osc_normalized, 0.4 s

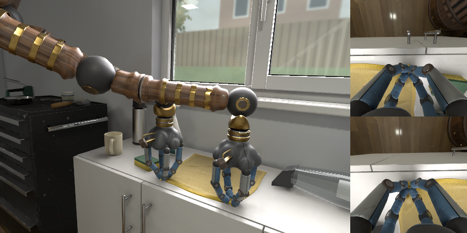R 862 -269 820, 0 1 -100, 2 100 1, 8, tips 0 -16 180, 18 1 179, 1 12 179, -12 -1 179. L 684 -91 820, 0 0 -100, -100 1 0, 5, tips 0 11 178, 12 0 179, -1 -14 178, -16 0 178. Camera 563 -801 1172, 21 96 -19, 98 -21 3

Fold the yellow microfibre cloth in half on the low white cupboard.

[0.062, 0.050, 0.222, 0.021, -0.110, -0.001, 1.00, 0.000, 0.076, -0.065, -0.105, -0.003, -0.100, 0.002, -0.106, -0.110, 0.108, 0.000, -0.111, 0.048, 0.043, 0.225, 0.000, 0.000, 0.000, 1.00, 0.000, -0.048, -0.039, -0.059, 0.000, -0.068, -0.001, 0.065, -0.067, 0.064, 0.000, -0.072]
